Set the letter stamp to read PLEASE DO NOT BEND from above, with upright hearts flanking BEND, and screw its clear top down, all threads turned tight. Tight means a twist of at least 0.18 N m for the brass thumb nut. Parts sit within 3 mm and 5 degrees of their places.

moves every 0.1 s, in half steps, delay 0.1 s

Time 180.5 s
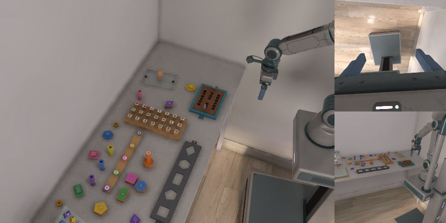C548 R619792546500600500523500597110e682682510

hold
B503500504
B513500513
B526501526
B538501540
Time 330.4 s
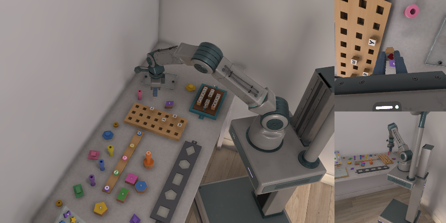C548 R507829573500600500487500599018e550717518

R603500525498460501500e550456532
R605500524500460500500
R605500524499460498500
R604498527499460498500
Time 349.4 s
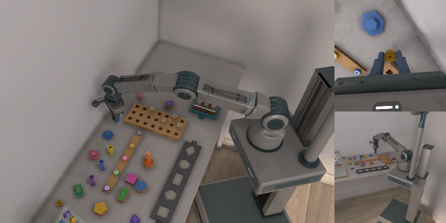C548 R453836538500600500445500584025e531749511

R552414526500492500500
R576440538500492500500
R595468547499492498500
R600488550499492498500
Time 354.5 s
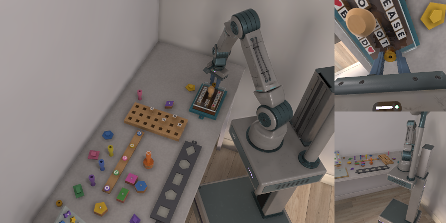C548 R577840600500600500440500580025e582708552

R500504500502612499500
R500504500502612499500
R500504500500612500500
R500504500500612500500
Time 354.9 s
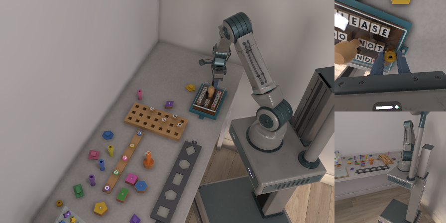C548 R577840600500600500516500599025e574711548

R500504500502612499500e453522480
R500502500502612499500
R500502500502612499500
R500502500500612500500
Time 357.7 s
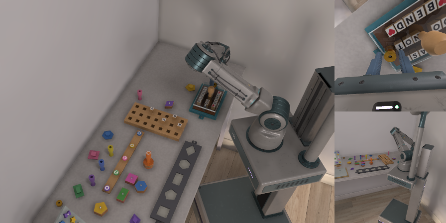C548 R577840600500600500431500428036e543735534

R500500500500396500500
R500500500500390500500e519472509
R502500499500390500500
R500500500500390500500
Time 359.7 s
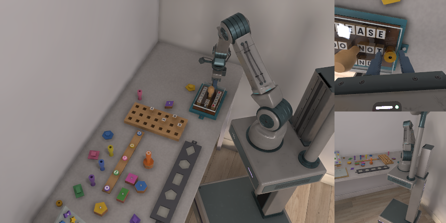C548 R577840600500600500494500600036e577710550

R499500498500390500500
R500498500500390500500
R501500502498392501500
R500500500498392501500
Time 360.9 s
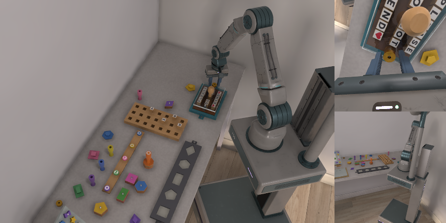C548 R577840600500600500401500485036e598707559

R499500498
hold
hold
R500500500500502500500
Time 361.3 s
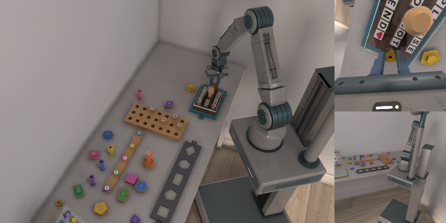C548 R577840600500600500401500485025e598707559

R500502500500512500500
R500506500500528500500e500502504
R500506500500556500500
R500508500500586500500
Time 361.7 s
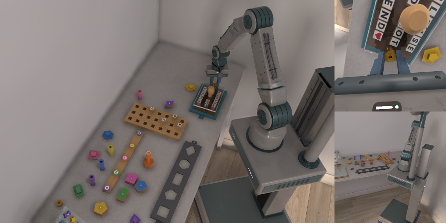C548 R577840600500600500400500499025e598707559

R500506500500606500500
R500506500500612500500
R500506500502612499500
R500506500502610499500
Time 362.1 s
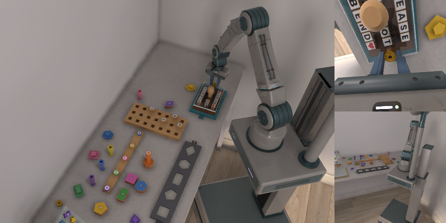C548 R577840600500600500426500567025e591707556

R500506500500610500500
R500506500500612500500
R500506500500612500500e452512483
R498506501500612500500
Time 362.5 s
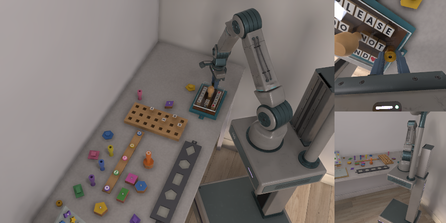C548 R577840600500600500497500600024e583708552

R498506501500612500500
R500506500500612500500
R500506500500610500500
R500506500500610500500
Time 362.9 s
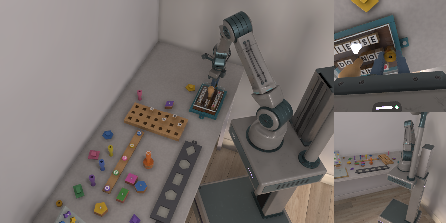C548 R577840600500600500570500572024e574711549

R500504500501612497500
R500504500499612498500
R500504500500612500500
R500504500502612499500
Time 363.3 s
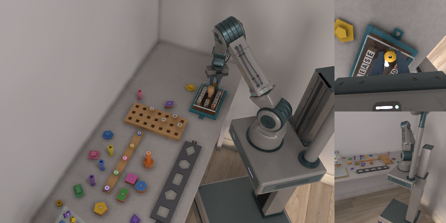C548 R577840600500600500600500500024e566715545

R500504500502612499500e455530480
R500504500502612499500
R500504500500612500500
R503504501500610500500
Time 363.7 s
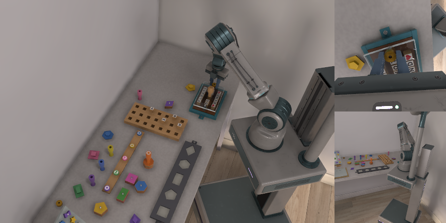C548 R577841600500600500569500428024e558720541

R503504501501610497500
R500504500501612497500
R500504500500612500500e463536483
R500504500500612500500
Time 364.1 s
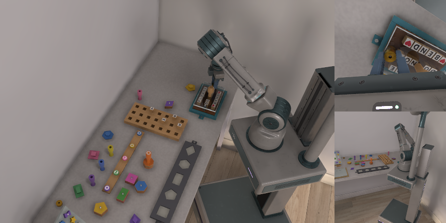C548 R577841600500600500486500401024e551726538

R500502500500612500500
R500502500500610500500
R500502500502578499500
R500502500500536500500
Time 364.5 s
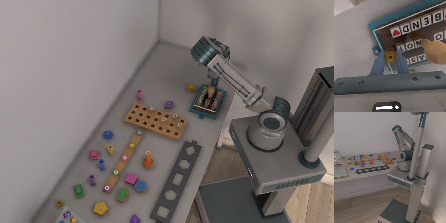C548 R577841600499600500424500435024e546732536

hold
hold
R500502500499500498512
hold
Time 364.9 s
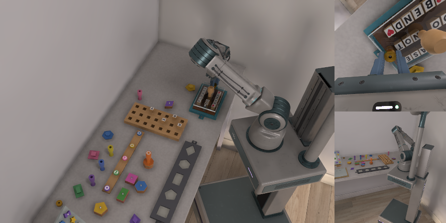C548 R577841600500600500422500438024e546732536

hold
hold
hold
R500498500501488502500
R500496500501472502500
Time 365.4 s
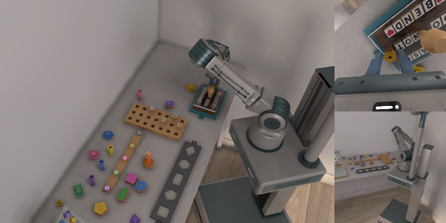C548 R577841600500600500422500437036e546732536

R502496499500444500500e509486501
R499498498499414498500
R499500498500396500500
R501500502500390500500
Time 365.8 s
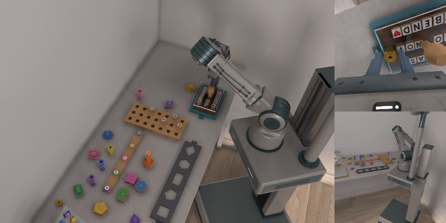C548 R577840600500600500460500408036e549727537

R503500501500390500500e528474515
R500500500500390500500
R499500498498390501500
R500498500498390501500
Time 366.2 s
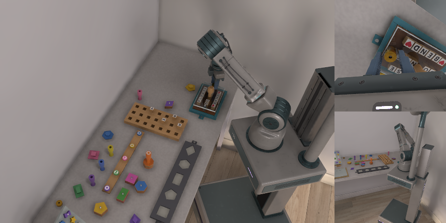C548 R577840600500600500547500412036e556721540

R500500500500390500500
R500500500500390500500
R500500500500390500500e532480515
R501500502500390500500
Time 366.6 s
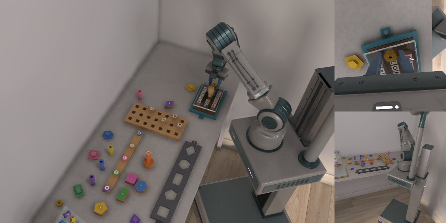C548 R577840600500600500593500464036e564716544

R499500498499390498500
R500498500500390500500
R500500500498390501500
R502500499498392501500
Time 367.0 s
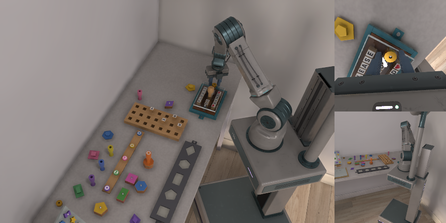C548 R577840600500600500586500551036e572712548

R500500500500392500500
R500500500500390500500
R500500500500390500500
R500500500500390500500
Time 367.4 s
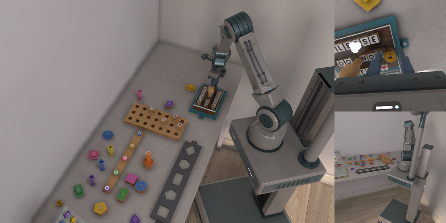C548 R577840600500600500533500594036e581709552

R501500497500392500500e530492516
R500500500500392500500
R500500500500390500500
R500500500500390500500
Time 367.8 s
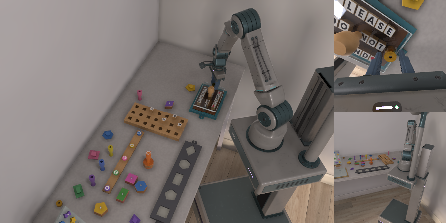C548 R577840600500600500455500589036e588707555

R500500500500392500500
R500500500500392500500
R500500500498390501500
R500500500498392501500
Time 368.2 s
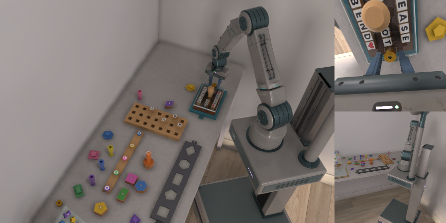C548 R577840600500600500402500520036e597707559

R500500500500422500500
R500500500500466500500
Re510502503
hold
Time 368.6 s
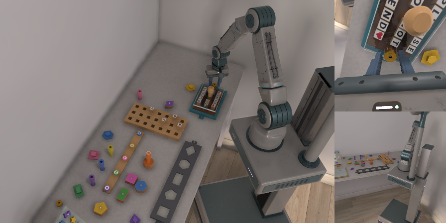C548 R577840600500600500401500485036e601707560

hold
R499500498500500500464
hold
hold
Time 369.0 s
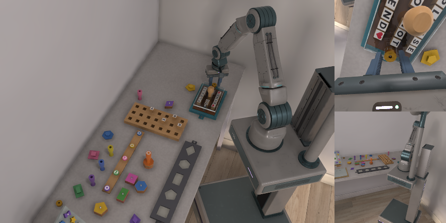C548 R577840600500600500401500485026e601707560

R500500500
hold
R500502500500512500500
R500506500500528500500
R500506500500556500500
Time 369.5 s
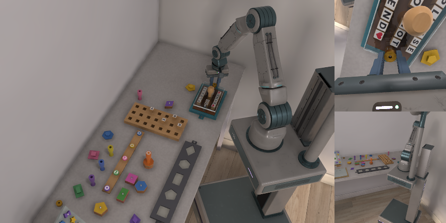C548 R577840600500600500400500491026e600707560

R500506500500586500500
R500506500502606499500
R500506500502612499500
R500506500500612500500
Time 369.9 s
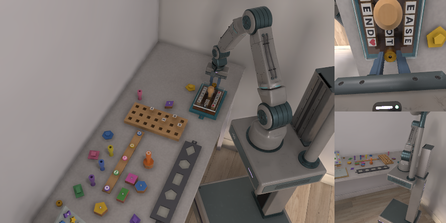C548 R577840600500600500420500560026e594707557

R500506500500610500500
R500506500500610500500
R500506500500612500500
R500506500500612500500e452510483
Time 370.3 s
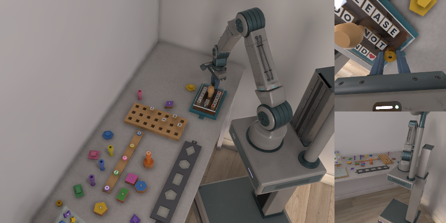C548 R577840600500600500477500597026e587708554

R500506500499612498500
R500506500499612498500
R500506500500612500500
R500506500502612499500
